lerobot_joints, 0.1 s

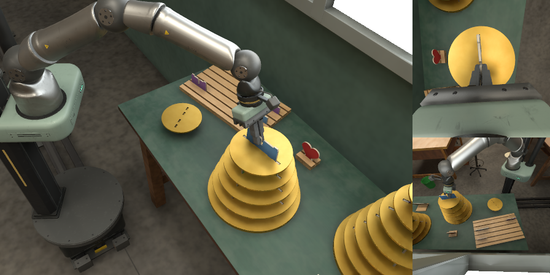R joints 8 53 -21 56 7 56 29, 734 -257 251, 22 -26 -94, -77 -64 0, 4. Torso joints 492. Base. Camera 563 -940 1054, 2 65 -76, 100 -3 0
{"j1.pos": 7.5, "j2.pos": 52.6, "j3.pos": -20.8, "j4.pos": 55.9, "j5.pos": 6.8, "j6.pos": 56.4, "j7.pos": 29.4, "grip.pos": 4, "t1.pos": 492.4, "forward.pos": 0.0, "left.pos": 0.0, "turn_left.pos": 0.0}

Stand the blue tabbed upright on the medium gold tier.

{"j1.pos": 7.5, "j2.pos": 52.6, "j3.pos": -20.8, "j4.pos": 55.9, "j5.pos": 6.8, "j6.pos": 56.3, "j7.pos": 29.4, "grip.pos": 18, "t1.pos": 492.5, "forward.pos": 0.0, "left.pos": 0.0, "turn_left.pos": 0.0}
